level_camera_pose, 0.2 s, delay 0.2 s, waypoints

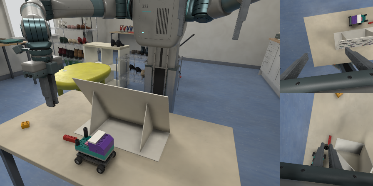R -327 306 556, 0 100 1, 31 -1 95, 15. L 180 33 465, 0 100 0, -92 0 39, 128. Base. Camera 1249, 1 42 91, 100 -3 0
R418576389500600501531499595015 L545508366500600500408500539128 B500500500

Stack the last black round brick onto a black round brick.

R440583370500600500536500593000
